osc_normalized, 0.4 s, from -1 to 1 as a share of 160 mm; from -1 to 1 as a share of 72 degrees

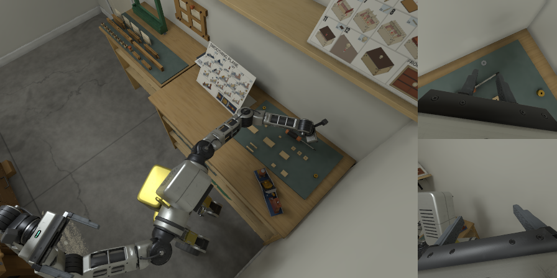R -39 -273 683, 97 6 -24, 8 -99 7, 110. L 544 598 127, 42 34 -84, 44 -89 -14, 41. Base. Camera 314 -164 1321, -23 41 -88, 93 37 -7

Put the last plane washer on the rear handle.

[0.000, 0.000, 0.000, 0.000, 0.000, 0.000, -1.00, 0.204, 0.269, -0.221, -0.033, -0.118, 0.132, 0.26, 0.000, 0.000, 0.000]
